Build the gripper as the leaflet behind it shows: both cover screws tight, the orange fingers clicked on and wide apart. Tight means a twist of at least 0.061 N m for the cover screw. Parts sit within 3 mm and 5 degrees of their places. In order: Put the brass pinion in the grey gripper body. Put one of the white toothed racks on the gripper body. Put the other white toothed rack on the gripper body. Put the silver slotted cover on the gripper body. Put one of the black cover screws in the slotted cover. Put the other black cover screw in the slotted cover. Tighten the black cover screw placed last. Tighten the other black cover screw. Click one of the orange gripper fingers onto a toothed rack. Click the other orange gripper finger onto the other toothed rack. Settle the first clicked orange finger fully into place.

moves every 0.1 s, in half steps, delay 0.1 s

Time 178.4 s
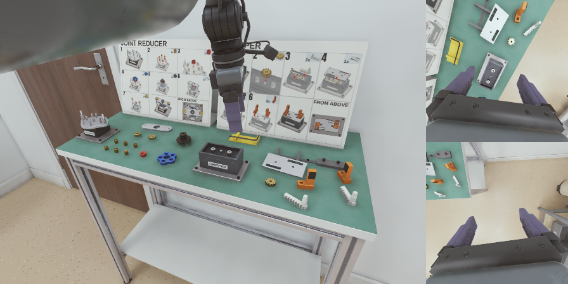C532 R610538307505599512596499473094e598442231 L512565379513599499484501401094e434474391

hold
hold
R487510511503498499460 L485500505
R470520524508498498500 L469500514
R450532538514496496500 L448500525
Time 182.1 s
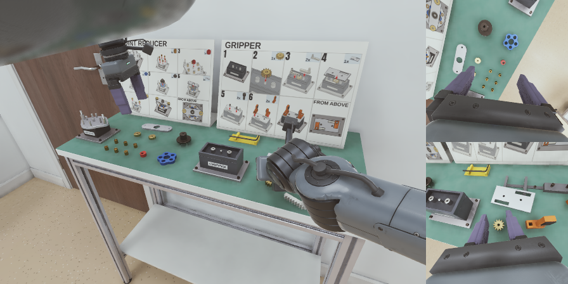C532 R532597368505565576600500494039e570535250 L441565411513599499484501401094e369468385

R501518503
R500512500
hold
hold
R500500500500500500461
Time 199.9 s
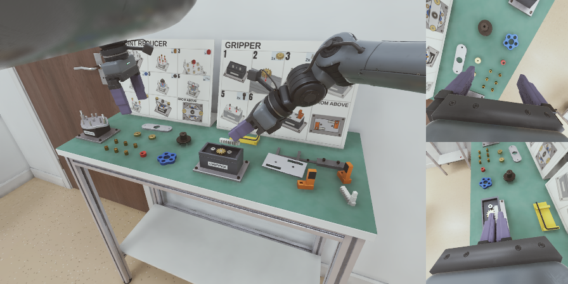C532 R510580386433568529540500592007e578519296 L441565411513599499484501401094e369468385

R500516500
R500516500
R503516499
R502512501
R500508500
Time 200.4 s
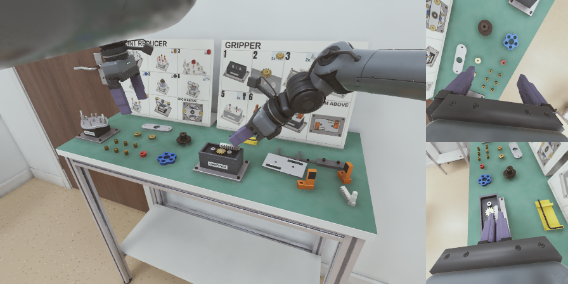C532 R510584386433568529540500592007e577520296 L441565411513599499484501401094e369468385

R500504500
hold
hold
R500502500
R502506501
R502506501
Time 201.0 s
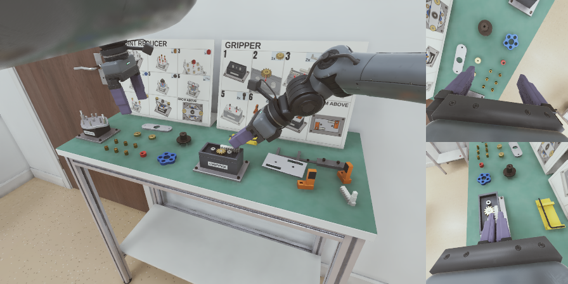C532 R510585386433568529540500592007e576521297 L441565411513599499484501401094e369468385

R502506501
hold
hold
R502502501501500498515
hold
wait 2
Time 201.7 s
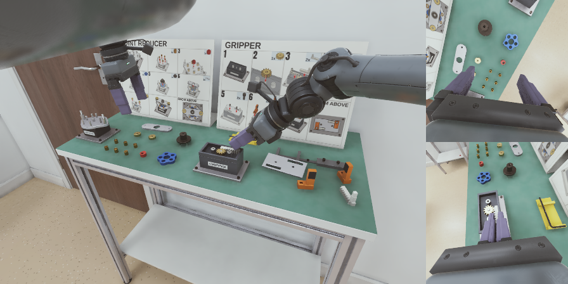C532 R510586386433568529540500592007e576521297 L441565411513599499484501401094e369468385

hold
hold
hold
hold
R504492498
R511486493498498496533
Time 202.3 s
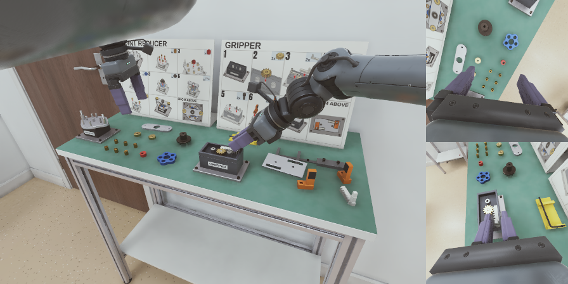C532 R510586386433568529540500592022e576521296 L440565411513599499484501401094e369468385

R527482481496496491500
R541482473495494485500
R557486462492490479500
R571490454489486475500
R579496449491486472500e529468490
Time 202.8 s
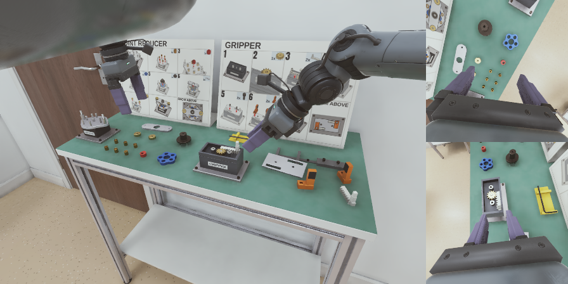C532 R521582379442578521534500594047e582515295 L441565411513599499484501401094e369468385

R583502447491486472500
R583506447490486471500e531458491
R584506448491484469500e538442495
R584506448493484468500e536444491
R585510446493486468500e530450488
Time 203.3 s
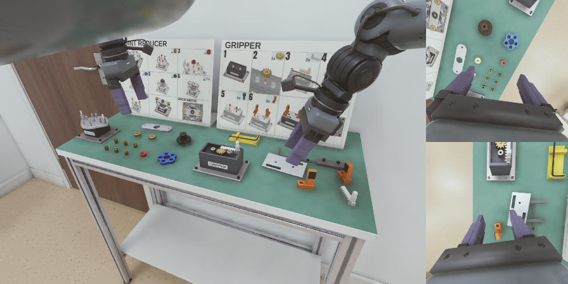C532 R547583363467594507519499598055e593501291 L441565411513599499484501401094e369468385

R584514448494486471500e524456486
R582514451495486469500e521462484
R576514454496488472500e518466485
R567514458496490475500
R553512469498492480500
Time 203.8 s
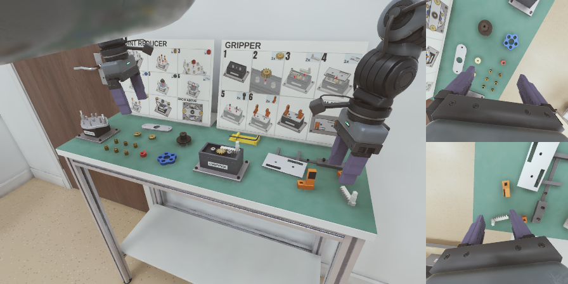C532 R567586351491600501508500600055e599492287 L441565411513599499484501401094e369468385

R537510477499494486500
R521506489500496493500
hold
hold
hold
hold
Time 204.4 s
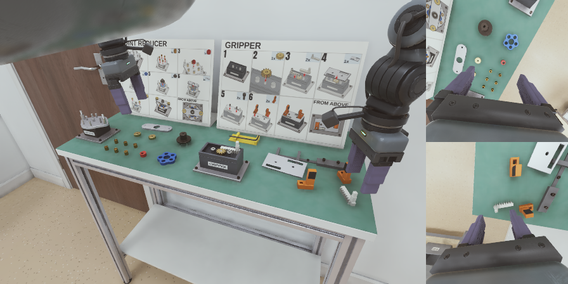C532 R574588347500600500503500600055e600490284 L441565411513599499484501401094e369468385

R500500500
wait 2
R498512499498500499469
R498524499
R498534499
R498540499
R498540499
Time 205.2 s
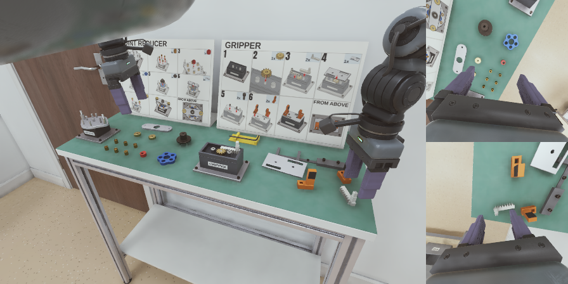C532 R574594346500600499504501600055e598494286 L441565411513599499484501401094e369468385

R498534499
R500522500
R502512501
hold
hold
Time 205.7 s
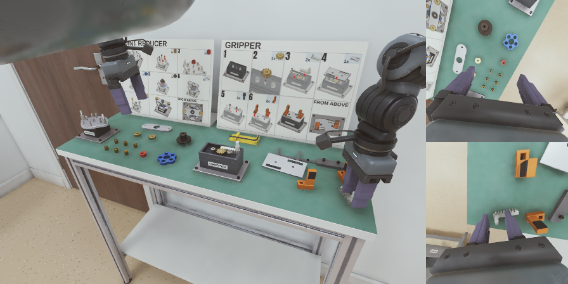C532 R574601346500600499503500600024e597496287 L441565411513599499484501401094e369468385

R500500500500500500476
hold
hold
hold
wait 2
R500490500
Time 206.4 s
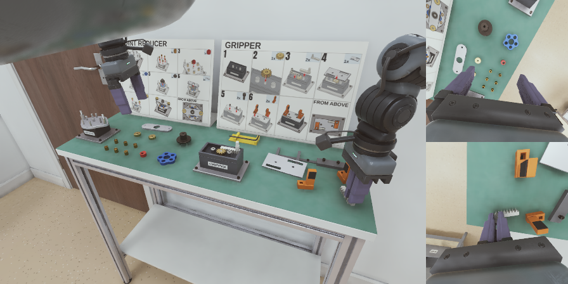C532 R574601346500600500503500600008e597496287 L441565411513599499484501401094e369468385

R500478500
R496466502500502500500
R491460504500506500500
R481458509500514500500
R469460514500520500500
